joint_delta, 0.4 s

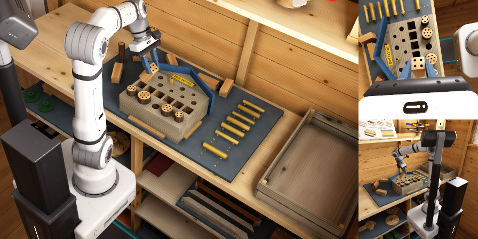R joints -20 -2 113 -22 77 121, 427 45 1107, 2 -38 -93, -100 7 -5, 33. Torso joints 441. Base. Camera -523 -658 2049, 60 36 -71, 58 -81 9

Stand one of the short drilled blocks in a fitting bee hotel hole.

R514525519348538507467 B500500500
